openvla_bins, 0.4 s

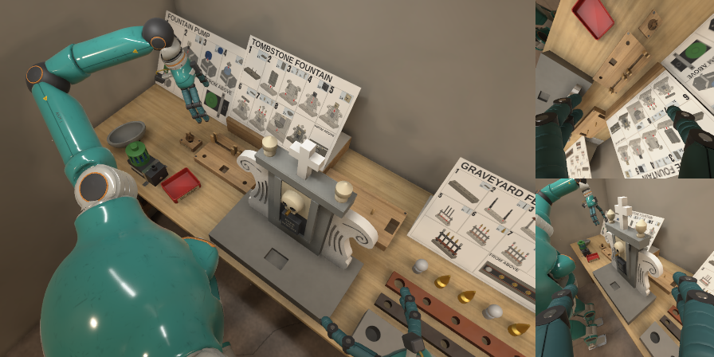R 172 228 609, -25 -45 86, 96 -23 15, 126, tips 0 -75 145, 12 74 147, -12 74 147. L -186 -228 1031, 30 47 83, -1 -87 50, 117, tips 0 68 146, 12 -66 147, -12 -67 147. Base. Camera 1063, 0 -55 -83

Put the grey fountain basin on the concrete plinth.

128 128 128 128 128 128 255 128 128 128 128 128 128 128 128 128 87 111 192 130 114 77 238 128 128 128 128 128 128 128 128 128 128 128 128
